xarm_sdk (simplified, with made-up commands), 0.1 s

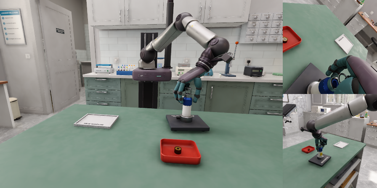R 608 210 954, 0 0 -100, 23 -97 0, 45, tips 15 17 124, 24 76 126, 6 77 125, -10 41 60, -22 40 55. Camera 1222 89 1131, -96 -11 -25, -11 99 1
arm.set_servo_cartesian([607.9, 210.4, 954.4, -179.9, 0.1, 13.1])
arm.set_gripper_position(395)
arm.move_thumb(15.4, 17.1, 124.4)
arm.move_index(23.7, 76.3, 125.7)
arm.move_middle(6.0, 77.0, 125.5)
arm.move_ring(-10.2, 41.3, 60.2)
arm.move_little(-22.0, 40.1, 54.9)

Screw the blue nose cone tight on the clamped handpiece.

arm.set_servo_cartesian([606.8, 210.8, 954.6, -179.9, 0.1, 44.6])
arm.set_gripper_position(393)
arm.move_thumb(15.5, 17.2, 124.4)
arm.move_index(23.9, 76.3, 125.6)
arm.move_middle(6.0, 77.4, 125.4)
arm.move_ring(-10.2, 40.9, 63.4)
arm.move_little(-22.0, 40.1, 57.9)
